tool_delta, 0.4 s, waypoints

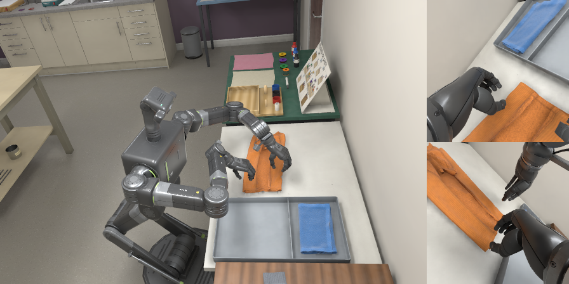R -5 1216 1274, 8 100 1, 99 -9 9, 30, tips 15 24 124, 21 69 126, 4 69 125, -12 70 122, -28 72 109. L 161 1204 1296, -7 100 3, -90 -8 42, 30, tips 15 -24 124, 21 -69 125, 4 -70 125, -13 -70 122, -28 -71 109. Base. Camera 1305, -8 61 79, 99 13 0

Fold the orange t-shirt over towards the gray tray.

R500496516498500500499t500500500i500500500m500500500r500500500l500500500 L542483527500500500499t500500500i500500500m500500500r500500499l500500500 B500500500
